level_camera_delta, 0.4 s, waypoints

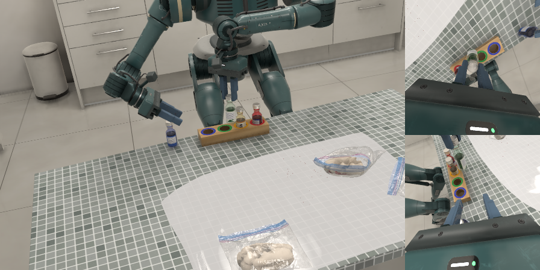R -145 621 1251, 79 61 3, 5 -3 -100, 47. L 19 582 1282, -2 100 -2, -82 -1 58, 23. Base. Camera 745, -5 48 87, 99 11 0

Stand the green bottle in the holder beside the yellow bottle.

R432500542503496507500 L476510536502513499477 B500500500
